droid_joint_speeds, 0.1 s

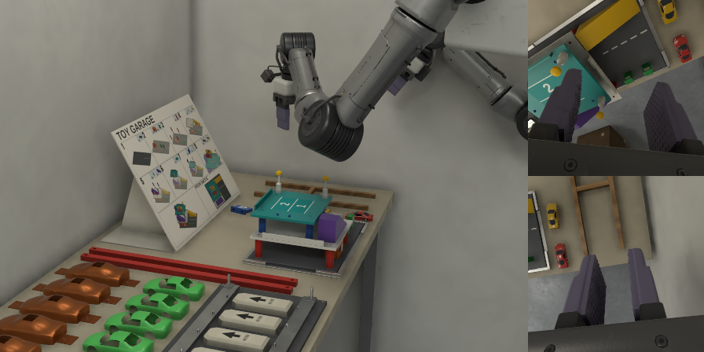R joints -6 11 -6 138 15 -95 -3, 387 -200 306, 54 19 -82, 34 -94 0, 23. L joints 27 16 -36 104 31 -115 23, 460 119 259, 0 -1 -100, -34 -94 1, 56. Torso joints 627. Base. Camera -621 1586 724, 59 -74 -31, -78 -63 2

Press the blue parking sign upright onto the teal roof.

[-0.01, 0.01, 0.02, 0.01, 0.01, 0.00, -0.01, 0.75, 0.32, 0.23, -0.31, 0.14, 0.48, 0.00, 0.42, 0.40, -0.089, 0.000, 0.000, 0.00]
